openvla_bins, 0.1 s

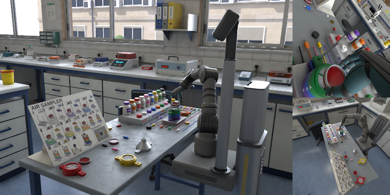R 195 37 1857, -2 97 24, -100 -3 4, 49, tips 13 6 105, 18 68 105, 3 67 105. Base. Camera 606, 1 -97 -24

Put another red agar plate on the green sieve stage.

128 128 129 128 128 128 108 128 128 128 128 128 128 128 128 128 128 128 128
